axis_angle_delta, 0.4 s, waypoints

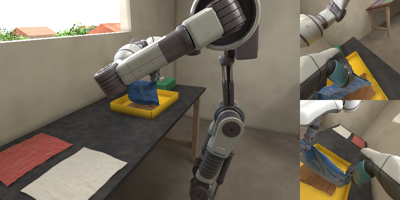R 584 -293 199, 0 0 -100, 24 97 0, 0, tips 20 48 152, 31 62 155, 7 57 152. L 394 -246 208, 0 0 -100, 25 97 0, 0, tips 23 -45 151, 29 -65 153, 7 -58 153. Base. Camera 22 1040 565, 28 -90 -35, -96 -29 -3

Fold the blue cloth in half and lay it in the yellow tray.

right position: 0.0 0.0 0.0; thumb: 0.4 2.0 -0.7; index: -0.2 -1.6 -0.7; middle: 0.0 -0.4 -0.2
left position: 0.0 0.0 0.0; thumb: 0.0 -1.5 -0.5; index: 0.0 1.0 -0.4; middle: 0.0 0.5 -0.3
base: 0.0 0.0 0.0
